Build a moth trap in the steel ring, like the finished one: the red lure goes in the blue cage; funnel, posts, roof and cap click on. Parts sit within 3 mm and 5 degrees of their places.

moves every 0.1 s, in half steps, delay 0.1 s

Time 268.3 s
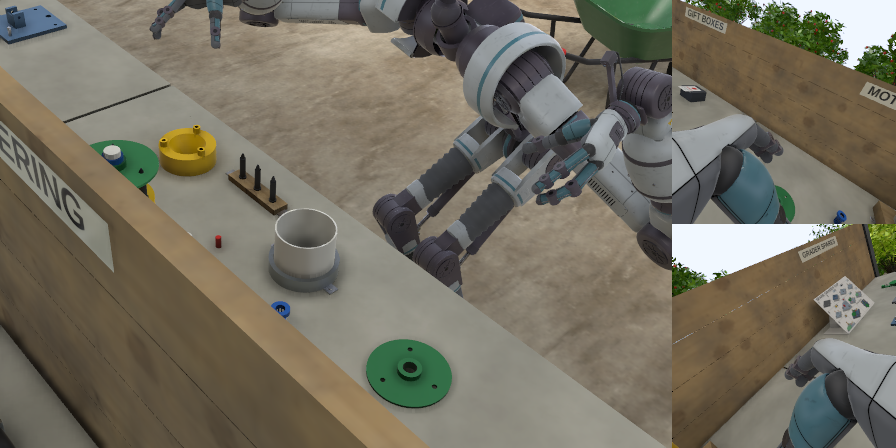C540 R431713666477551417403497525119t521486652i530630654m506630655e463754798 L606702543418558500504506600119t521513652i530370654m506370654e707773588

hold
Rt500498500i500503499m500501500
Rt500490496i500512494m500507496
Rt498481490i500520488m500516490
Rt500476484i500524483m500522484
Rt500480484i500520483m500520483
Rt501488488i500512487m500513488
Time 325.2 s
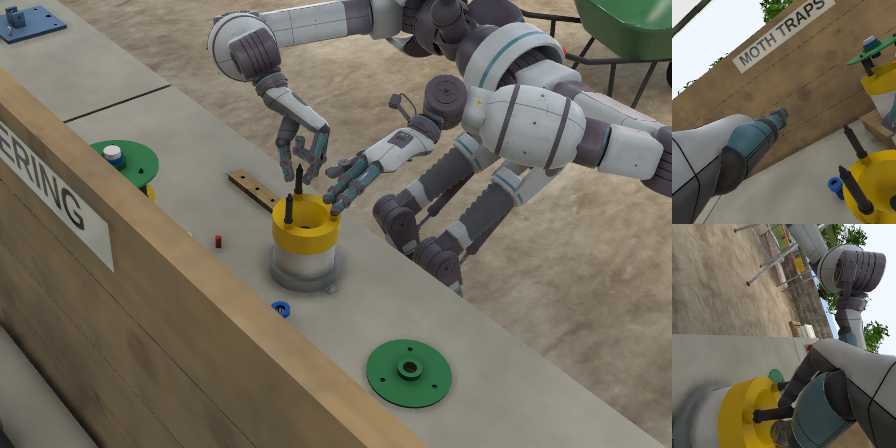C540 R500737574493583445596490472007t521538653i524576654m509556580e457734709 L532732544475591468556541572034t572372592i537325623m506310626e674701554

Rm500496507 Li500499498
Rm499498507
R500496500i499501500m499500506 Li500499498
R499478504m500502504 Li500499498
R501458510m500500503
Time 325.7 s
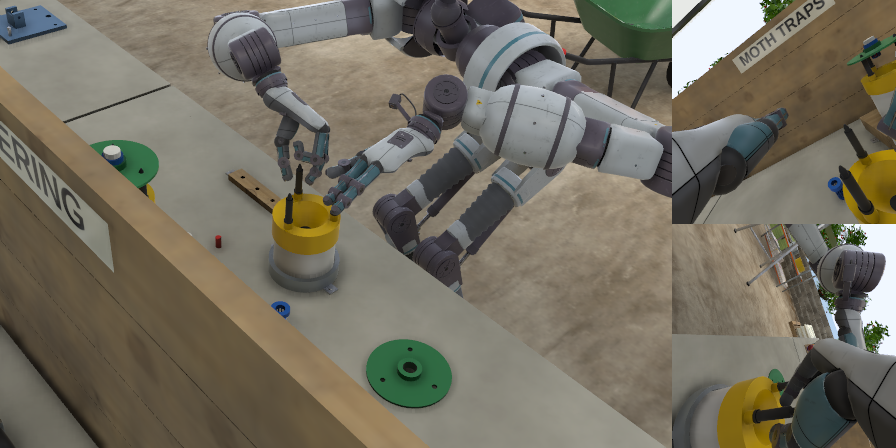C540 R500735574493583445596490472012t521535653i523581654m508554591e457733709 L532732544475591468556541572033t572372592i537328626m506310626e674701554

R500444515500502500500m500500502 Li500498498
R492442515501504502500 Li501495495
R468446513501506504500
R444454507501510504500e495460512 L496502501i501496496
R418466504501514504500e493462519 L478508512500504500500i500496495
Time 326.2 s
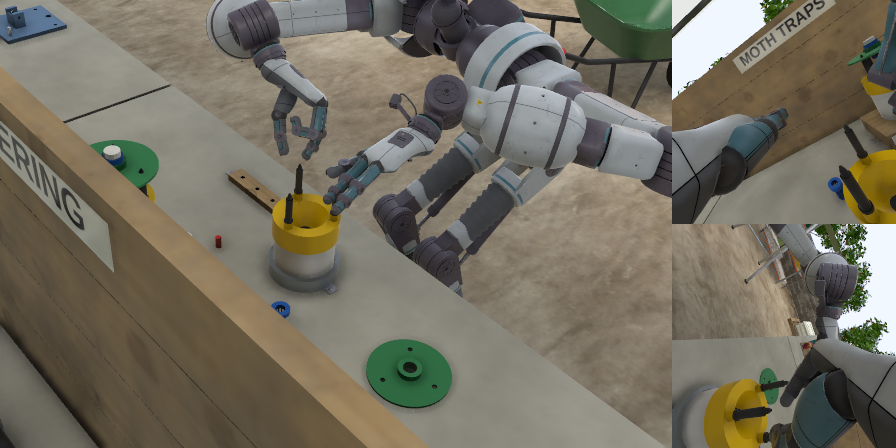C540 R496722577490583445595491469012t521535653i523582654m508554593e456727710 L533732544475591468556541572034t572372592i537325623m506310626e674701554

R403476502500518506500e492466523 L456512527500508500500i500496495
R394490500500520508500 L433510543499512498500i500499498
R392496499500522508500 L415506555501518498500
R394504498502522508500 L409506561502522499500i500501501
R398508497502518508500e497486513 L408508559502524501500
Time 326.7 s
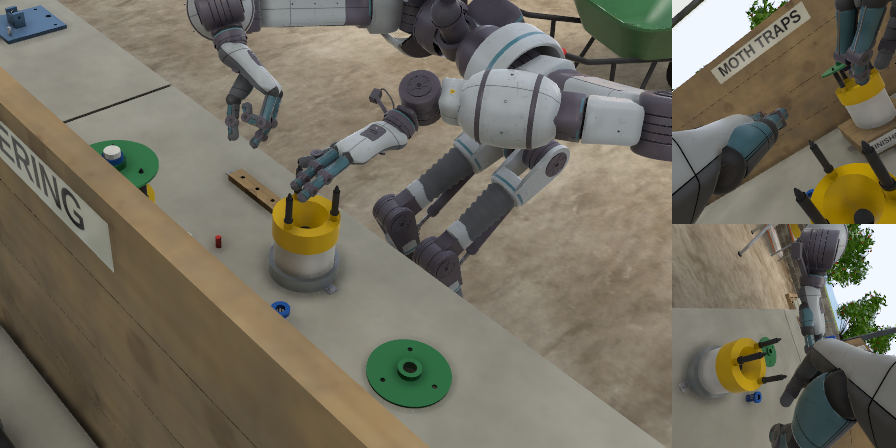C540 R467718578475583450588497452012t521535653i523582654m508554593e454719715 L515735555472592471565540565035t572372592i538322619m506310626e658678555

R416510496500514506500 L410518558502526501500
R437510497499510504500 L414532555502526501500
R466508499 L422554549501524502500
R487502499 L434568539501522502500
L452570528502518501500
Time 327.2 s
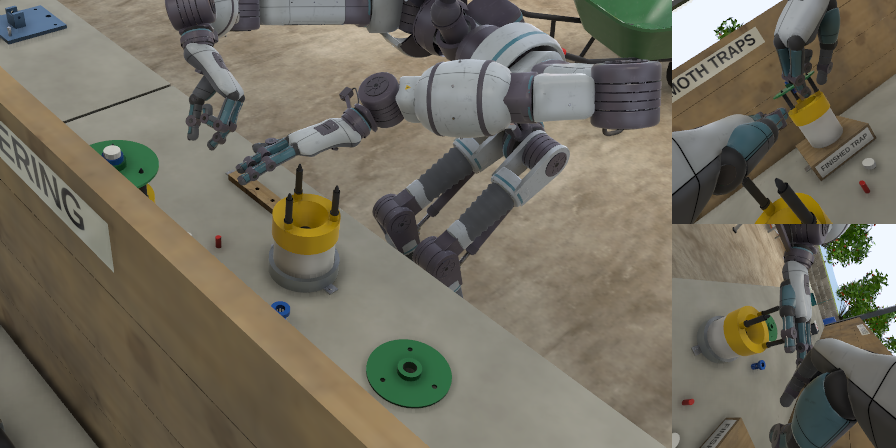C540 R453720577469582452584499446012t521535653i523582654m508554593e454719716 L493745569468592478578539550035t572372592i538323619m506310626e635669554

L468560519502512501500
L486544510
L497530503
L499524498
L499526496
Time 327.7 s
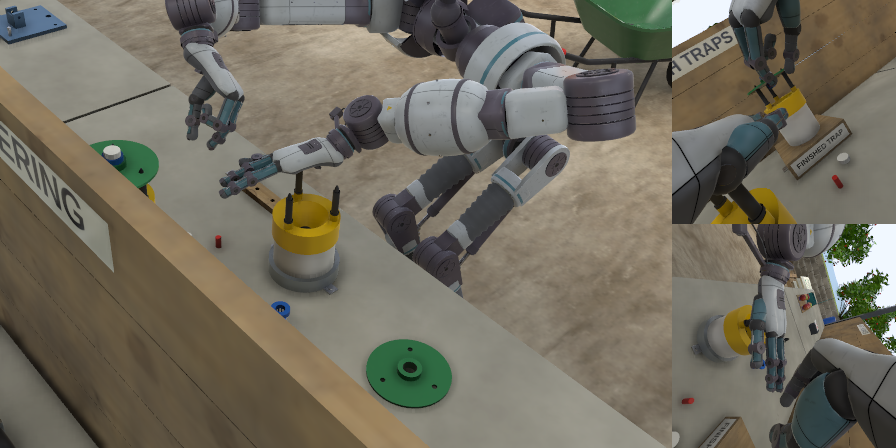C540 R453720577469582452584500446012t521535653i523582654m508554593e454719716 L489756572466592481580539546035t572372592i538323620m506310626e628673552

L501532496
L500542494
L498548492
R496506495 L498556492
L497558490
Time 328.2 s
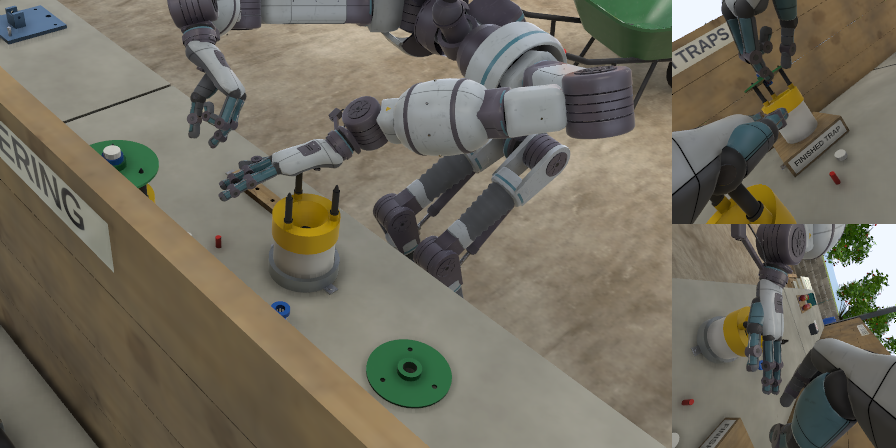C540 R454719578469582451584500446012t521535653i523582654m508554593e454719716 L489757572468593481581537546035t572372592i538323620m506310626e627673552

L497552490
L497532490
L498506492
L498472494
L503438495
